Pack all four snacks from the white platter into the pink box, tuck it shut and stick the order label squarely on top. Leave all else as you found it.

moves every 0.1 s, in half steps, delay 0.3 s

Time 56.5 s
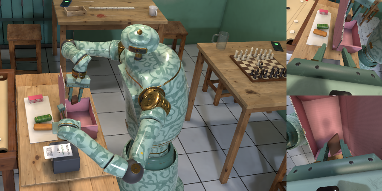C535 R448784630489598483406484470035e432752704 L447773571481557580597500523049e520772509

R493540496500502500500
R487578495
R486598497500502500500e510542519
R492592498498502500500e510534519
R498572500e507526514
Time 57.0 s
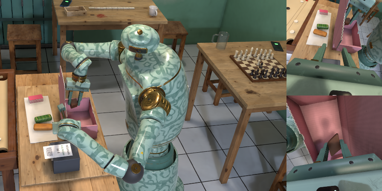C535 R448789626487598482405482473035e432754701 L447773570481557580597500523049e521772509

R500548500e507524508
R502522500
hold
hold
hold
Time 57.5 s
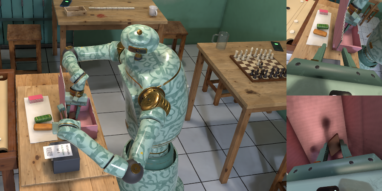C535 R446808626487598482405483474035e434763705 L447773571481557580597500523049e521772509

R500498500500500500513 L500500500500500500540
L500498500500500500540
L502498500500500500540
L502498500500500500521
hold
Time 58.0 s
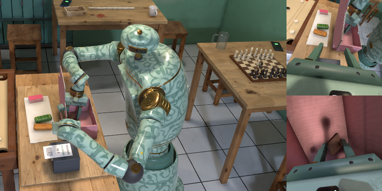C535 R446808626487597482405483474048e434763705 L447773570481557580597500523082e521772509

hold
R502492502
R505456513500504498500
R508416526503512497500
R516398540503520495500
R521400554504528491500
